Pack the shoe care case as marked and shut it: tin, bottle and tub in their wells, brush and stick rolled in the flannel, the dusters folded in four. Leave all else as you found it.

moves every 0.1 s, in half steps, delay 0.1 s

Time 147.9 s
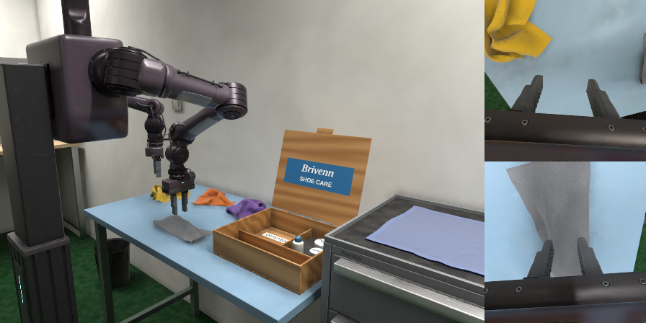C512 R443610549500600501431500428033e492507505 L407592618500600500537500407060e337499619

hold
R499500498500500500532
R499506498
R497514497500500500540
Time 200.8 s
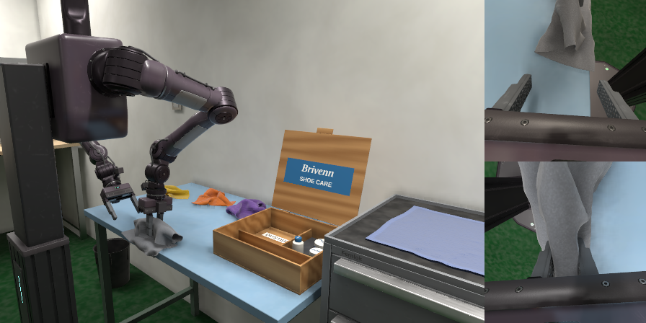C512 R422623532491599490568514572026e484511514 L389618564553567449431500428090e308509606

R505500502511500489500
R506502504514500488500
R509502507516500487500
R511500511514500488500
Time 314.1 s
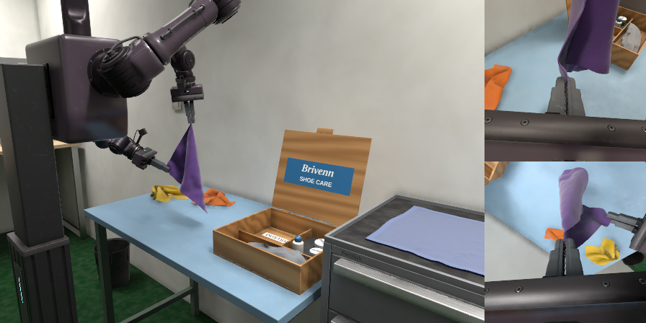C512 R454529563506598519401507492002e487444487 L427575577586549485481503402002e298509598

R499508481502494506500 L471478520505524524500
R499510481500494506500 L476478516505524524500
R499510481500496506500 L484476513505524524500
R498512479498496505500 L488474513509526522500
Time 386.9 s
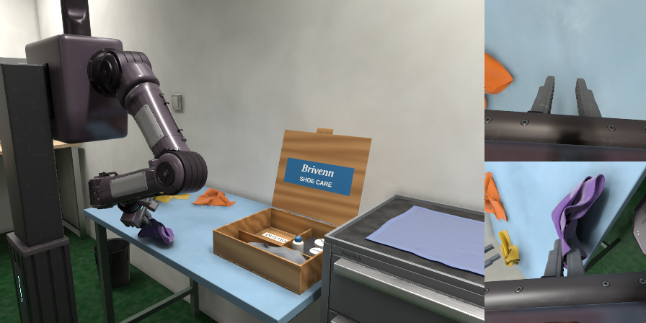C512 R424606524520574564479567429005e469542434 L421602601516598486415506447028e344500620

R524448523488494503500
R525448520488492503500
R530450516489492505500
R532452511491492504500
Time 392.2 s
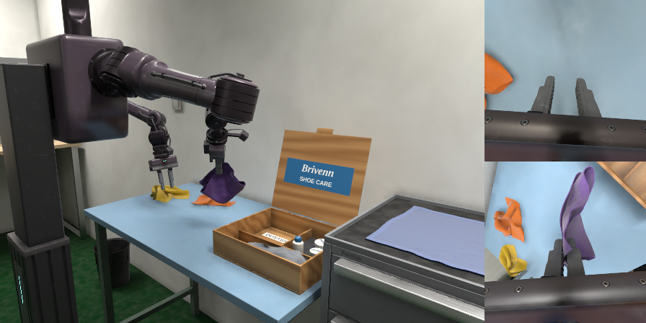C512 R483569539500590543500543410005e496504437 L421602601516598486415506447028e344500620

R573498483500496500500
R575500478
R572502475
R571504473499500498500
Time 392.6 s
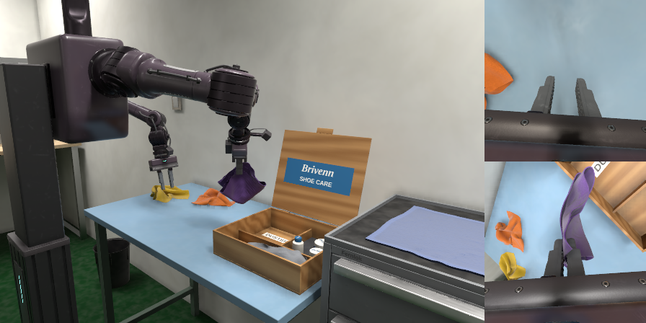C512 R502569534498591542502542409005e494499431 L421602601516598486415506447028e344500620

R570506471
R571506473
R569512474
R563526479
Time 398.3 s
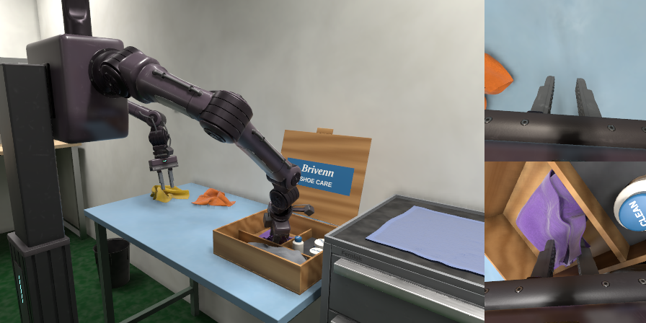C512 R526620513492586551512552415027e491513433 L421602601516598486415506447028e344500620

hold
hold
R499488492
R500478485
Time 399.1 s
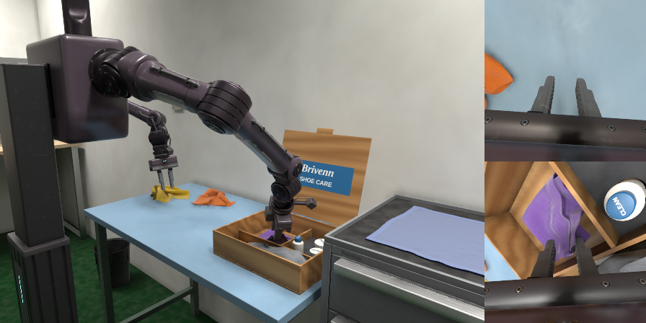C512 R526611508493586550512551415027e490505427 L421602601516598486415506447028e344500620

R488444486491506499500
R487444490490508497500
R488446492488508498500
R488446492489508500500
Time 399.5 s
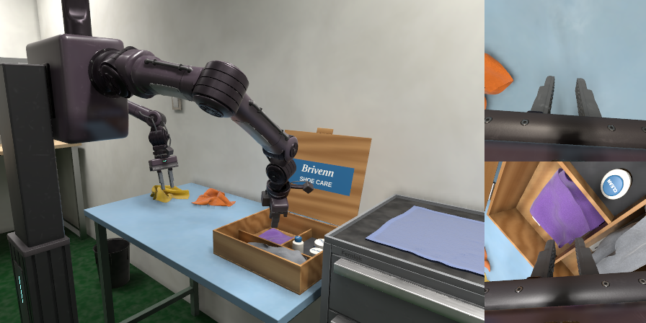C512 R524599506496590544508544411027e489497423 L421602601516598486415506447028e344500620

R491450493491508499500
R491458493491506499500
R492466497494504500500
R493476499496504500500
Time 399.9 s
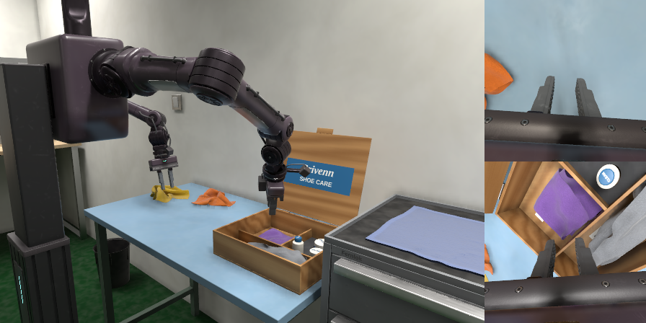C512 R523590505499592539504539408027e488493421 L421602601516598486415506447028e344500620

R496488500
hold
hold
R489492505503502503500 L502498506502506499503
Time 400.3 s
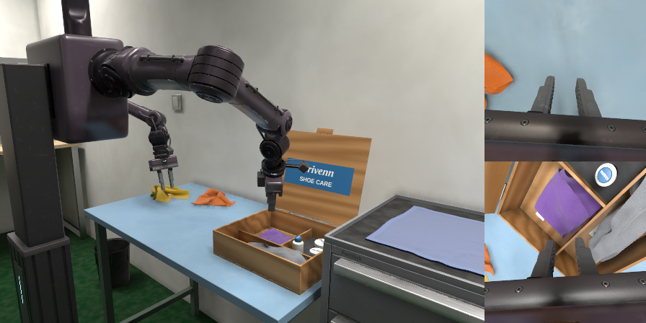C512 R522588505499593537502537407027e487491420 L421602601516598486415506447028e344500620

R480486508506506509503 L508498510506512500504
R471482514507510512500 L512498514510518498500
R464478519508512514506 L516498519512524497506
R459476521509514516500 L518500523514528498500
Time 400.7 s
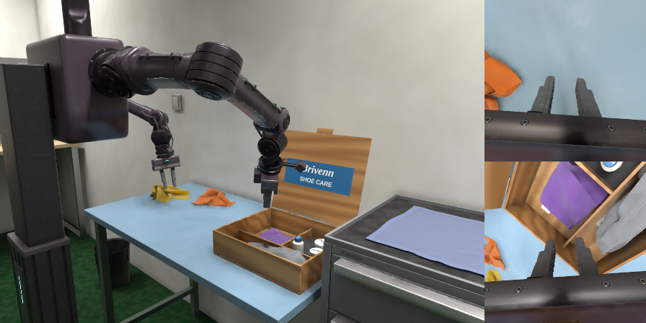C512 R517585508494590542492542409027e487489419 L424602604515598490409510460035e348499620

R457476522509516518509 L521500524516530498500
R457478522512516519500 L521498524516528498500
R459480521512516519500 L520498522516528498504
R459484521512516519500 L520498522516530496500
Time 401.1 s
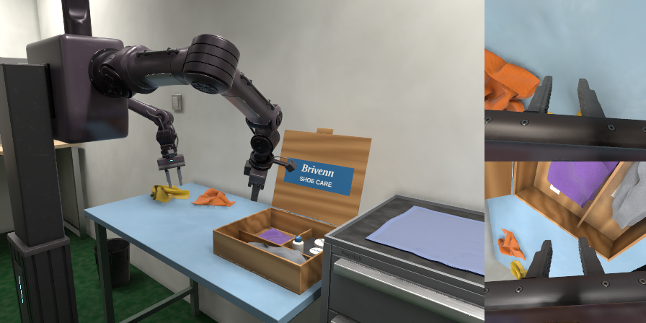C512 R509580512488586550477546414036e485487418 L429602609515599498403514480038e352498620

R459486521512514519505 L520498522514530497500
R461490520510514520500 L520498522514530498500
R461494522508516520500 L518500523516528498500e525488498
R463498521505516524500 L517502521514524498500
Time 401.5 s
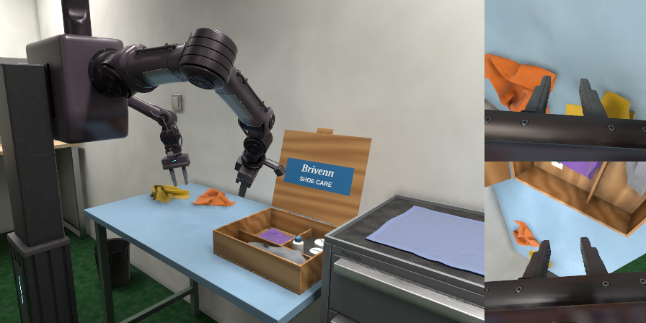C512 R501578517482580558460548422041e484485417 L434602614517598505402517505038e357497620

R463498519503514529503 L518502518513520499503
R464498519501514530500 L516506519511518500500
R464498519499514530500 L516510519512520502500
R465500521499514530500 L517512521513520501500
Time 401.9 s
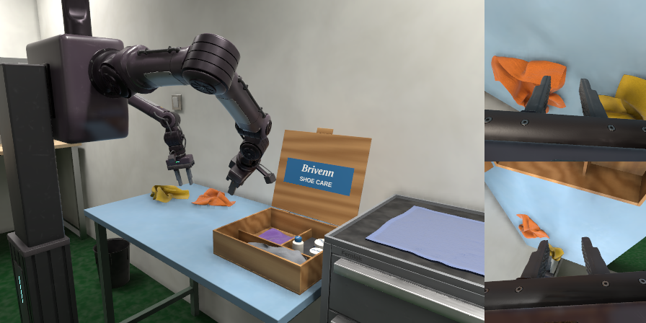C512 R494578521472574562442539428044e485487418 L438603619518598512404515522038e361496619

R466500518501514530503 L516514519513518499504
R466500518501514530500 L516516517511520500500
R466502518501516530500 L516516517511520500500
R466502518501516530500 L514520518512520502500
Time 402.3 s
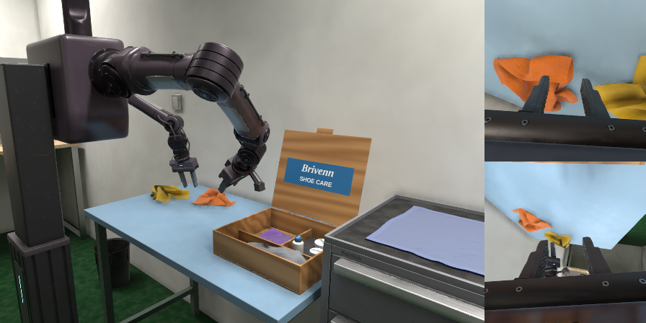C512 R487578526463566566427523436047e487491419 L443607623520596518408512538042e366497618

R468502517501514530503 L514520518513518501500
R474502517502512527500 L513518516511516500500
R477504513501510523500 L510516513508516499500
R482504509500508517500 L508512510506512500500
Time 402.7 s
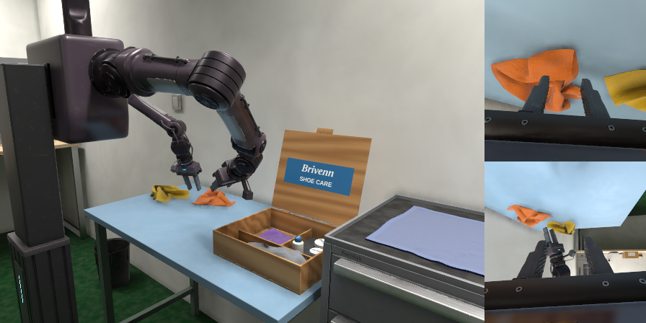C512 R480580530456555571417504445050e488495421 L446612627523595523415507553042e372499616

R485500506500506511500 L502510506504508500500
R491500504 L501504502
hold
R497498499500500500500
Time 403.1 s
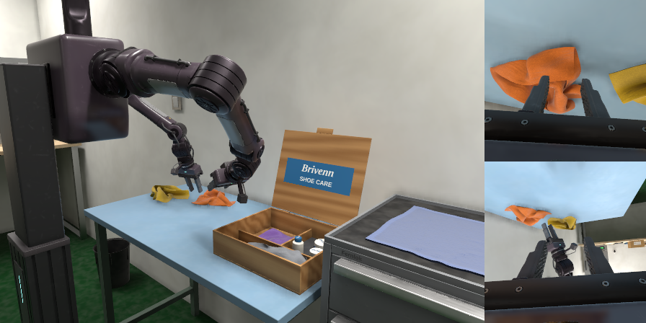C512 R479580531455553572415500447050e488496421 L447613628523594524417506556042e373500615

hold
L498500501502500499503
L499504503503496501500
L500510504502494506500
L503516507504490509500
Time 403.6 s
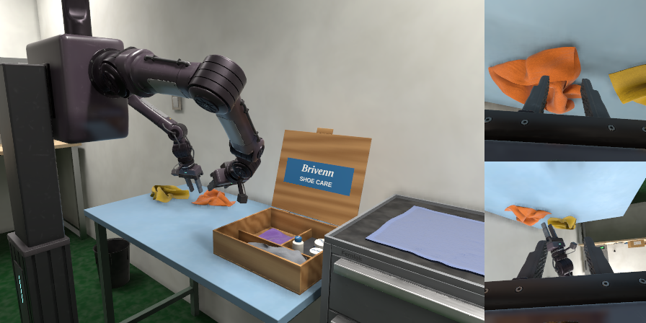C512 R479580531455553572415500447050e488496421 L448615629521594526416503554042e375501614

L506522509505486511504
L506526509505484511500
L506526509505484511500
L506526509505486513500
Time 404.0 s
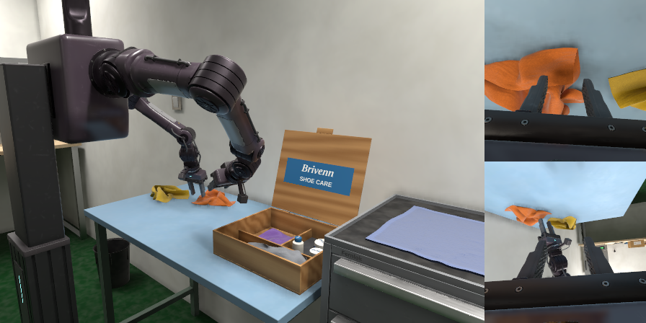C512 R479580531455553572415500447050e488496421 L449620631511595530411495545046e382505610

L506524509505486513500
L505516507503488507500
L502508504502494504500
hold
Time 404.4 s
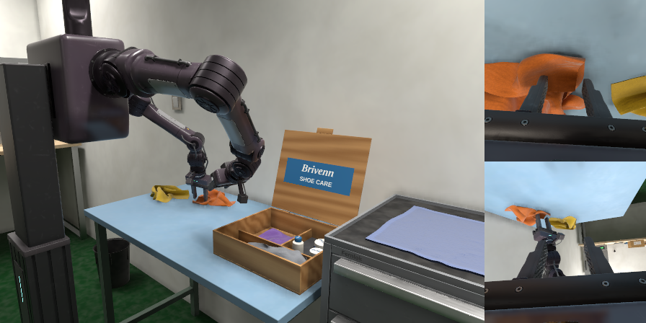C512 R479580531455553572415500447050e488496421 L451624632500594533408487537046e392512601

hold
hold
hold
L503500497500500500460
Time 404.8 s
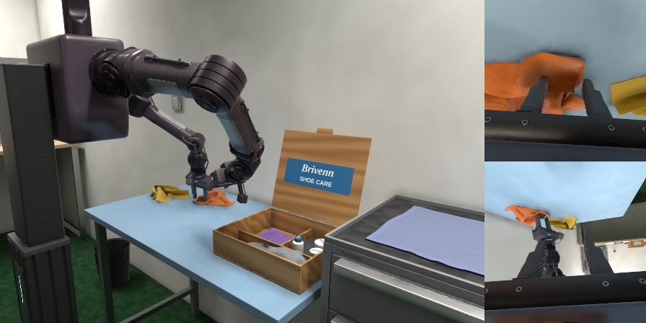C512 R479580531455553572415500447050e488496421 L451625633500594534408487536046e393513600

L510500494500500500460
L514500492500500500460
L516498491
L512498493500500500460
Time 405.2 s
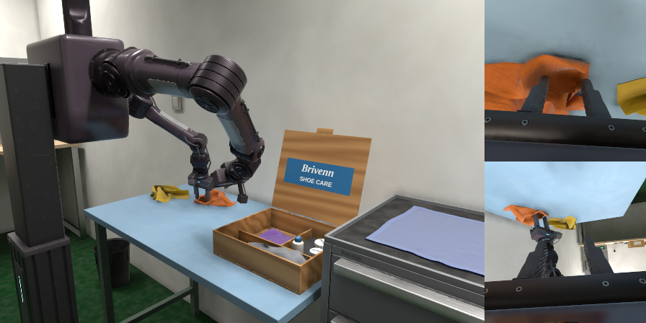C512 R479580531455553572415500447050e488496421 L455625631499594534408486536030e396514597

L509498494502500499490
L503498497502500499492
L497498499500500500495
hold
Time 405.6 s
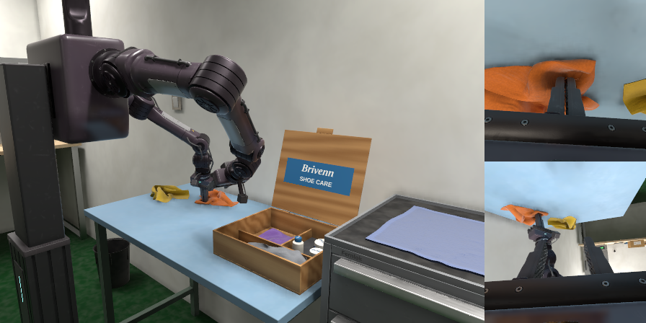C512 R479580531455553572415500447050e488496421 L456625631499594534408486536002e398515595

hold
hold
hold
hold
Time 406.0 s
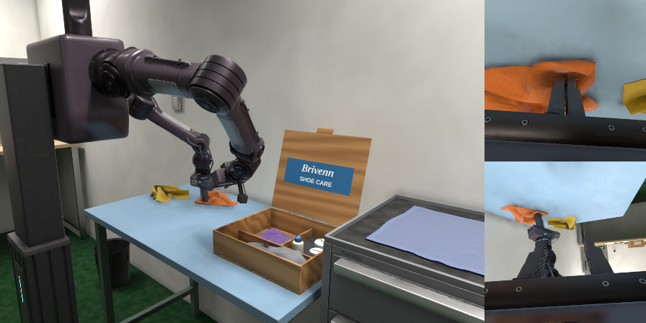C512 R479580531455553572415500447050e488496421 L456625631499594534408486536002e398515595

hold
hold
L496496500
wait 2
L496498500
hold
L496496500
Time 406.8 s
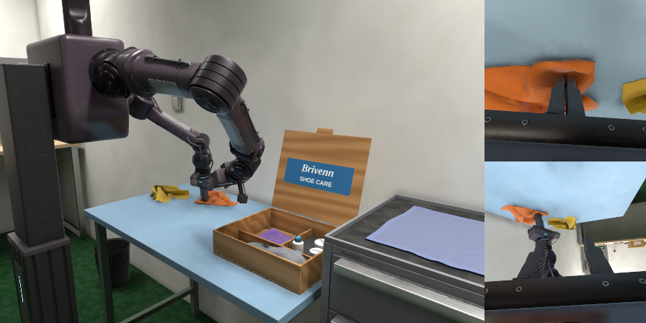C512 R479580531455553572415500447050e488496421 L456625631499594534408486536002e397514595

L497484499498500496500
L500468500496498491500
L502450499494498485500
L503438497491500484500e465450547
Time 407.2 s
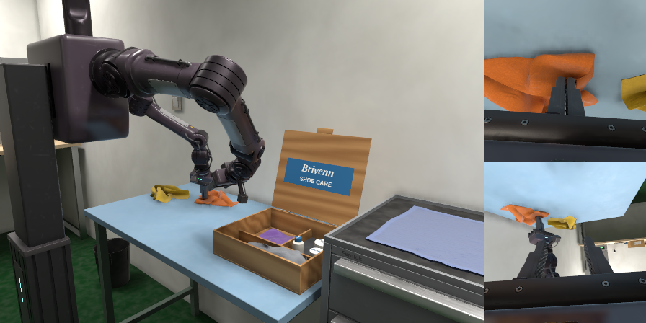C512 R479580531455553572415500447050e488496421 L457620631503595532407491536002e395511599

L502428495491498484500
L503424492490498487500
L501422491492496490500
L500422489491496495500
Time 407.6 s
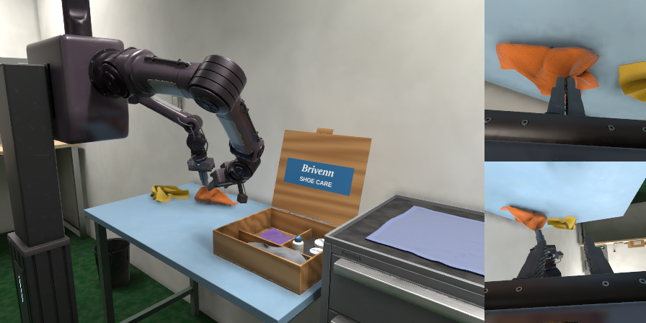C512 R479580531455553572415500447050e488496421 L458602629514595526406505534002e383498611

L497424486492496497500
L494424485493496499500
L491424484493494499500
L490424480492494497500
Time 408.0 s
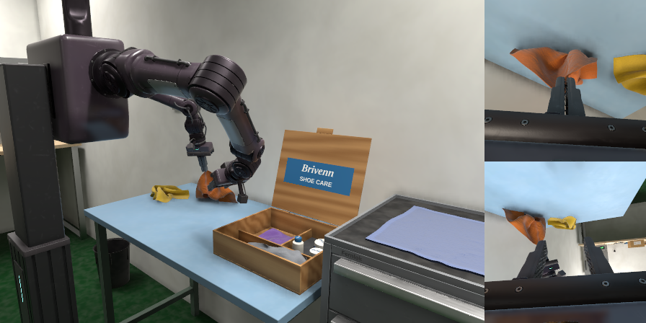C512 R479580531455553572415500447050e488496421 L458585626515597521405508531002e378489614

L489426479492494497500
L491426478492494497500
L491430471493492499500e492466501
L488432466493490499500e497468499
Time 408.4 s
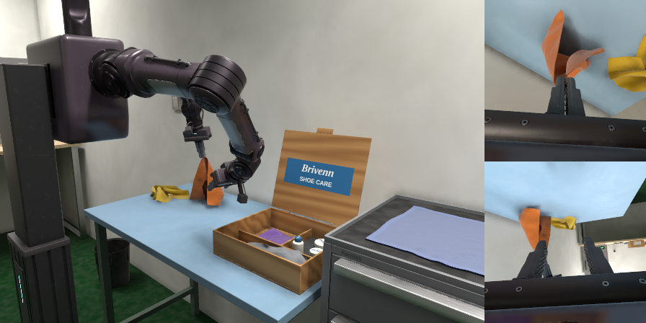C512 R479580531455553572415500447050e488496421 L456569621517597517404512525002e373482616

L487432462493490499500e495464498
L485436458494490500500e493450494
R496498500 L484436455494490500500e500444489
L480440452493490499500e495440487
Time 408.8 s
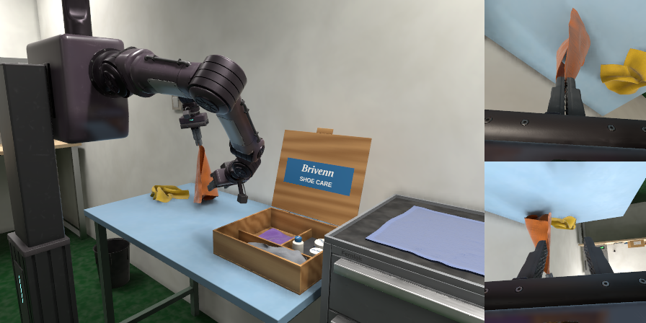C512 R479580531455553572415500447050e488496421 L453554611516598513402514517002e371471615

L480442450493490499500e491438484
L479444448493490499500e494440481
L478448446492488501500e495442478
L477450444492486501500e494450479
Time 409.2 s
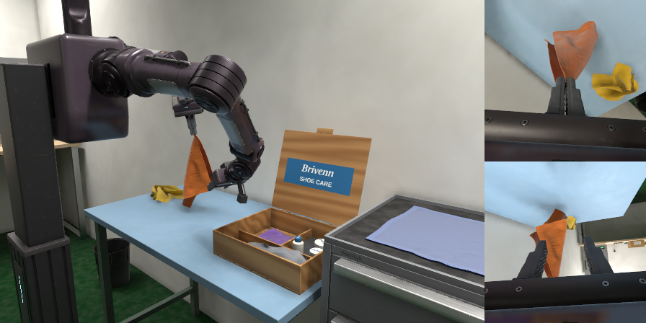C512 R479580531455553572415500447050e488496421 L450543601516598510402515509002e369461612

L476454441492484501500e494456479
L475456439490484502500e494464481
L475464443491486504500e498470484
L478472451493488503500e497470482
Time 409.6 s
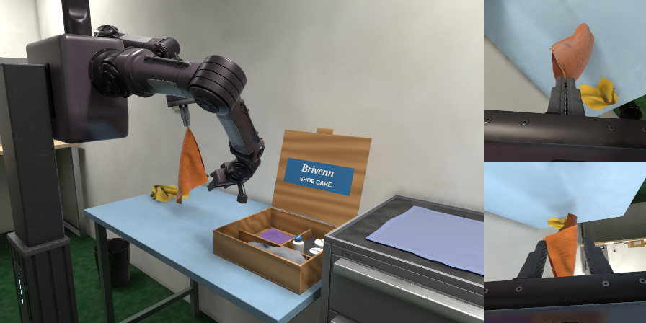C512 R479580531455553572415500447050e488496421 L445533586513599505401514495002e366449607

L483480464494490502500e498478486
L486486476496492502500e500490494
L490492487
hold
